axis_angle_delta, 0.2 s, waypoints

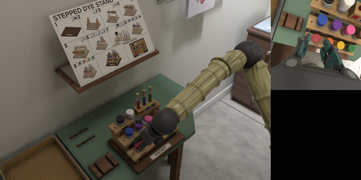R 658 -56 155, 47 -16 -87, -32 -95 0, 42. Base. Camera 315 522 976, 42 -65 -63, -86 -51 -4

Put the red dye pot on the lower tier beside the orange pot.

position: -2.0 1.2 4.6; rotation: -0.56 -0.83 0.01 0.8; gripper: 4.2
base: 0.0 0.0 0.0
